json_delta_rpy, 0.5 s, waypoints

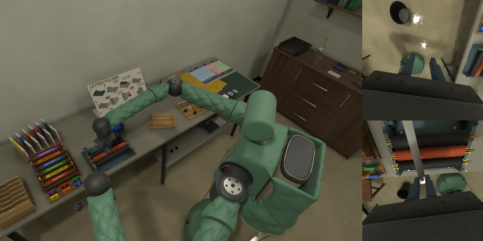R 780 255 954, -1 0 -100, -19 -98 0, 15. L 486 550 1108, -1 0 -100, 81 -59 -1, 38. Base. Camera 107 756 2052, 29 -63 -72, -86 -50 9

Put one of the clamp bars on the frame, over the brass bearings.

{"right": {"position": {"x": 18.3, "y": 95.7, "z": -44.8}, "rotation": {"roll": 0.2, "pitch": -0.4, "yaw": -9.2}, "grip": 0.00}, "left": {"position": {"x": -0.5, "y": 0.2, "z": -0.2}}}
